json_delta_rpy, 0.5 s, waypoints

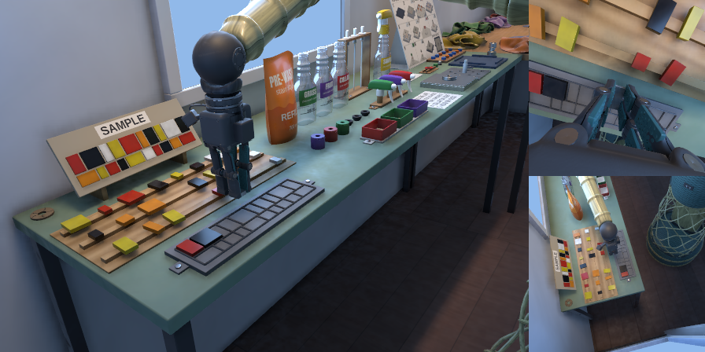R 727 -141 58, 0 -1 -100, -56 -83 1, 17. Camera 607 585 414, 8 -90 -43, -100 -5 -7

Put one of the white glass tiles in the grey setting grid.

{"arm": {"position": {"x": 18.7, "y": 79.8, "z": -12.9}, "rotation": {"roll": 0.3, "pitch": -0.3, "yaw": -2.2}, "grip": 0.11}}
